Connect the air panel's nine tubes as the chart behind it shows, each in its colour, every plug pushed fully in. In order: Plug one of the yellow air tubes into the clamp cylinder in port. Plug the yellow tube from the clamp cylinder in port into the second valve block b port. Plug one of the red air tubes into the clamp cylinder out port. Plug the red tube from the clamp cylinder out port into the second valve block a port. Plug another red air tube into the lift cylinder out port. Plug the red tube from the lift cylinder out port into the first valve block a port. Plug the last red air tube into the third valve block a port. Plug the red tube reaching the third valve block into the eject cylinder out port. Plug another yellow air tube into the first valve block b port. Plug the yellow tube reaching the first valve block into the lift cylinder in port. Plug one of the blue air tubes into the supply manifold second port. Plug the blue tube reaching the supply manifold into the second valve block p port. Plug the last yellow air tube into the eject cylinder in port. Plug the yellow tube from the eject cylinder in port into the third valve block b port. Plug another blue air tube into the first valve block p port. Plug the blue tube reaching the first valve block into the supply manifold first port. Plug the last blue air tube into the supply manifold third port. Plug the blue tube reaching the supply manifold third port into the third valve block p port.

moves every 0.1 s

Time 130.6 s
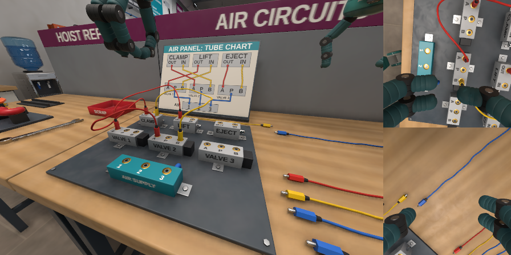C526 R597496340510600502557496418073t500455645i512544647m488545647e615441268 L478496318489599498525504597019t500519629i512482631m488482631e417440285 E500526

B500499496
B498496486
B496492472
R502501499500500500500 B494489458
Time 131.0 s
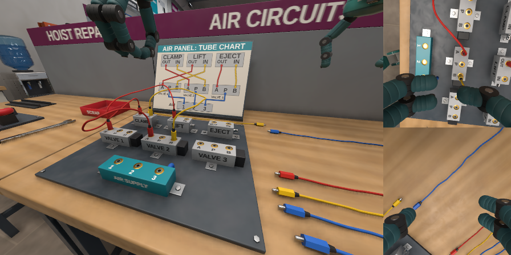C526 R597496340510599502557496418073t500455645i512544647m488545647e616441268 L478496318490599498525504597019t500519629i512482631m488482631e417440285 E500526

B492486446
B490483436
B489482431
B489482429
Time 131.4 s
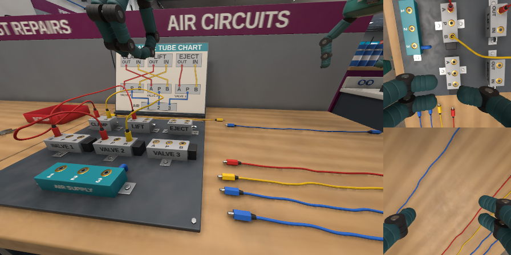C526 R597496340510599502557496418073t500455645i512544647m488545647e615441268 L478496318489599498525504597019t500519629i512482631m488482631e417440285 E500526

B490482430
B491483435
B492485442
B493488453
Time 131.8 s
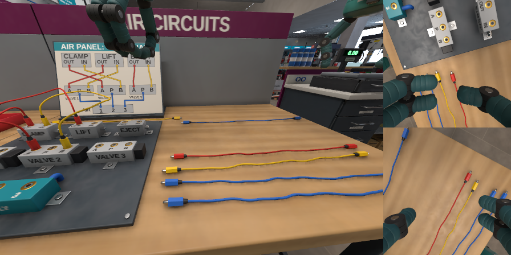C526 R597497340510600502557496418073t500455645i512544647m488545647e615441268 L478496318489599498525504597019t500519629i512482631m488482631e417440285 E500526

R499499500 B495491466
B497495480
hold
hold
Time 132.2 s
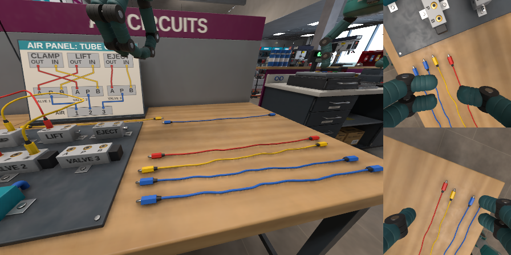C526 R597496340510600502557496418073t500455645i512544647m488545647e615441268 L478496318489599499525504597019t500519629i512482631m488482631e417440286 E500526

hold
hold
hold
hold
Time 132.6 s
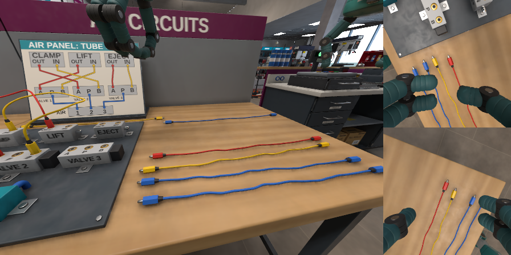C526 R597496340510599502557496418073t500455645i512544647m488545647e615441268 L478496318489599499525504597019t500519629i512482631m488482631e417440285 E500526

hold
R499507501502501497500 L501507501501499503500t500503500i500497500m500497500
R498515501505501495500 L502515502503499506500t500512502i500489500m500489500
R498520502507501493500 L504520503504499509500t500516504i500481507m500481507
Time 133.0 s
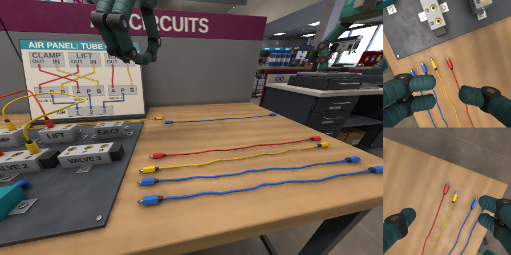C526 R596500340514599505556497417073t500455645i512544647m488545647e616442267 L478500318485599500524503597027t500523630i512479631m488479631e419441286 E500526

R497521502507502492500 L504521503504499510500t500517511i500477516m500477516
R496523502507502492500 L504522503504498510500t500515514
R496523502508502493500 L503523503504498509500
R497523503508502492500 L504522503505498509500t500505505
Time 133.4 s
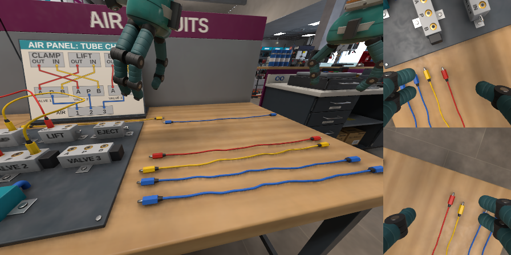C526 R595509341525595516554500416073t500455645i512544647m488545647e617444267 L480509320471595506521501598070t500543644i512456646m488456646e427444289 E500526

R497523503507502492500 L504522503505498510500
R497523502507501492500 L504523503504499510500
R497523502508501492500 L503523503504499510500t500501500
R496523502508502492500 L503523503504498510500t500501500
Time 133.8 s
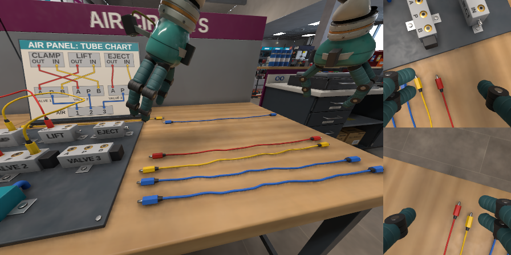C526 R594519343537589526552503415073t500455645i512544647m488545647e616447270 L481519321456589511519497598072t500545646i512456647m488456647e437448292 E500526

R497523502508502492500 L504523503504498510500
R497523503508502492500e491508510 L504523504505499510500
R497524503507502492500 L503523503505499509500
R496523503506501493500 L503523503504499508500
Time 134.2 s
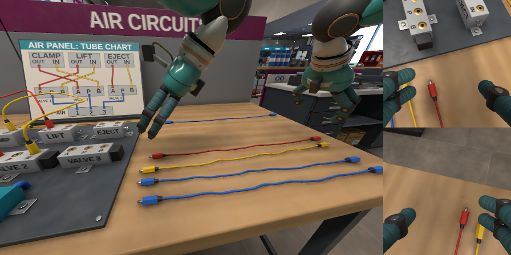C526 R593529344548581534550507414073t500455645i512544647m488545647e612452274 L482529323443581516517493598072t500545646i512456647m488456647e448455293 E500526

R497525501505501494500 L503525502503499508500
R499526501504501496500 L502526501502499505500
R501526500 L500526500
R500521500 L499521500
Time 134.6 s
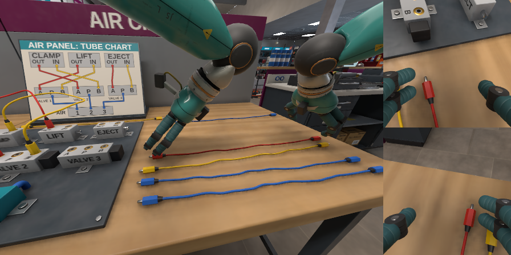C526 R592541344553576538549509413073t500455645i512544647m488545647e609459278 L482540324437576517516491598072t500545646i512456647m488456647e455463293 E500526

R499515501 L500515501
R499509504 L500509503
R499505506 L499505506
R499502508 L498502509
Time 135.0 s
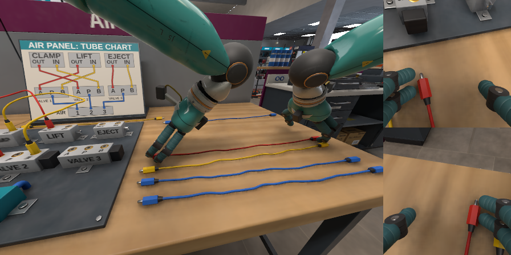C526 R592545345553576538549509413073t500455645i512544647m488545647e607462279 L482544325437576517517491598072t500545646i512456647m488456647e456466293 E500526

R498501510 L498501510
R498501511m500498500 L499501509
R498501512m500497500 L499501507
R498501511
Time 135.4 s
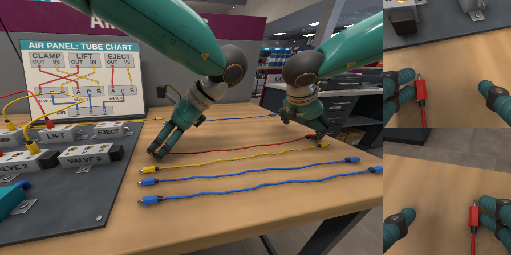C526 R591545350553576537549508413074t500455645i512544647m488546647e605463281 L482544328437576517517492598073t500545646i512456647m488455647e456467293 E500526

R498501509m500496500 L500501502
Lm500502500
Rm500496500
Lm500503500
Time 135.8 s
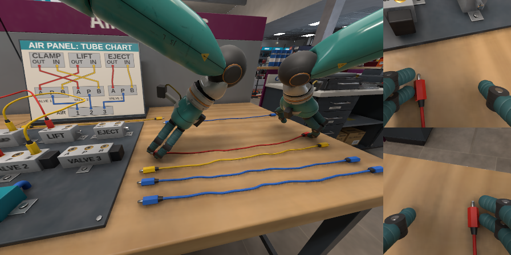C526 R591545352553576538549508413073t500455645i512544647m488545646e603464282 L482544329437576517517492598073t500545646i512456647m488454646e456467293 E500526

hold
Lm500504500
Rt500504496i500496495m500493495 Lt500497496i500504495m500506497
R501501500499500500500t500509491i500488484m500487484 L499501500499500500500t500492491i500512485m500513486
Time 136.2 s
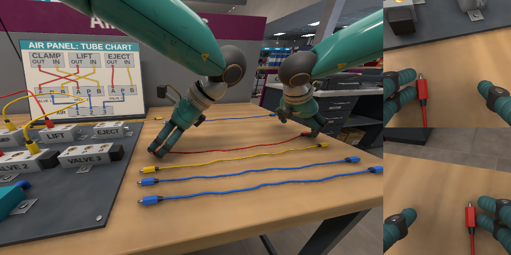C526 R591546352553576537549508413065t500457643i512541644m488539643e603464282 L482545329437576517517492598067t500543643i512459644m488459644e456467293 E500526

R502500499498500500500t500511486i500488485m500489486 L499500498498500499500t500489486i500512485m500512485
R502499498497500500500t500510488i500490490m500491490 L499499497498500499500t500489488i500510490m500510489
R502500498496500500500t500507493i500490497m500491497 L499500497497500499500t500492492i500510496m500509495
R502501498496500499500i500489499m500489499 L499501497496500499500i500510499m500510499
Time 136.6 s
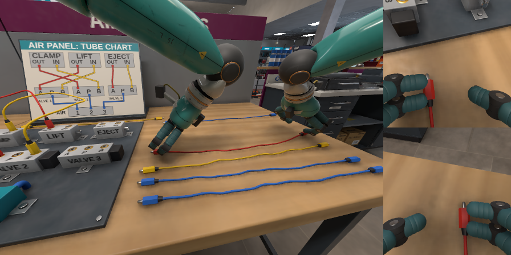C526 R592546352553577534549505413041t500470630i512528631m488528631e603464282 L481545328438577514517495598041t500530630i512472631m488472631e455467293 E500526

R502501498497500499500t500503499i500495500m500495500 L498501497496500500500t500497499i500505500
R502500498497500500500t500505500i500495500m500495500 L498500497496500500500t500496500i500505500m500505500
R503500497496500500500t500508500i500496500m500496500 L499500497497500499500t500492501i500505500m500504500
R502500497496500499500t500505500 L499500497497500499500t500495501i500504500m500503500
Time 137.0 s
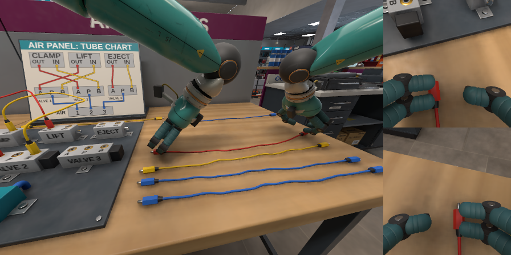C526 R593546350554579530549500413028t500475629i512520631m488520631e603464282 L481545327439578510517501599028t500525629i512480631m488480631e454467293 E500526

R502500498496500499500t500504500 L499501497496500499500t500496500
R502501498496500499500t500503500 L498501497496500499500t500497500
R503501498496500500500t500500499i500499500m500499500 L498500497496500500500t500500499i500502499m500502499
R502501497496500500500t500504498i500496498m500496498 L499500497496500500500t500496497i500505498m500505498
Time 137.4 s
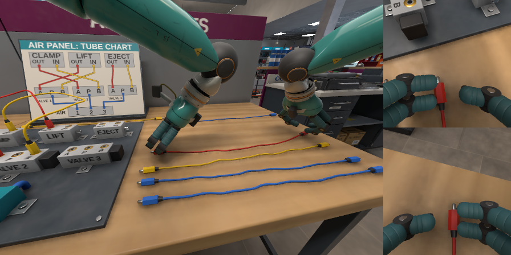C526 R594546349555580525549493413021t500479629i512518631m488518630e602464283 L480545325440580505517507598021t500521629i512483630m488483630e453467293 E500526

R503500497497500499500t500501500i500499500m500499500 L499500497497500499500t500499499i500501499m500501499
R502500498497500499500t500502501i500501500m500501500 L499501497497500499500t500498501i500498501m500499501
R502500498496500500500t500500501i500502501m500502501 L499501497496500499500
R502501498496500500500 L499501497496500500500t500500501
